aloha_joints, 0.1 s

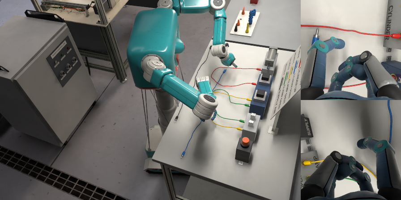R joints 69 53 -100 131 58 -102 -2, 300 -312 101, 12 -53 -84, -15 82 -55, 0, tips 0 16 97, 23 0 123, 0 -16 72, -23 0 123. L joints 83 28 -102 103 53 -85 -43, 457 134 101, 45 31 -83, 68 48 55, 0, tips 0 -16 97, 23 0 123, 0 16 72, -23 0 123. Torso joints 581. Base. Camera 319 -1294 1437, -21 63 -75, 98 13 -16
[1.455, 0.485, -1.785, 1.794, 0.933, -1.476, -0.744, 0.00, 0.000, -0.016, 0.097, 0.023, 0.000, 0.123, 0.000, 0.016, 0.072, -0.023, 0.000, 0.123, 1.200, 0.926, -1.739, 2.294, 1.004, -1.773, -0.028, 0.00, 0.000, 0.016, 0.097, 0.023, 0.000, 0.123, 0.000, -0.016, 0.072, -0.023, 0.000, 0.123, 0.581, 0.000, 0.000, 0.000]

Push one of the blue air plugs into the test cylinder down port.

[1.429, 0.454, -1.768, 1.796, 0.968, -1.554, -0.626, 0.00, 0.000, -0.023, 0.085, 0.023, 0.000, 0.124, 0.000, 0.017, 0.079, -0.023, 0.000, 0.123, 1.165, 1.064, -1.786, 2.355, 1.002, -1.722, 0.066, 0.00, 0.000, 0.024, 0.085, 0.023, 0.000, 0.123, 0.000, -0.017, 0.080, -0.023, 0.000, 0.123, 0.581, 0.000, 0.000, 0.000]
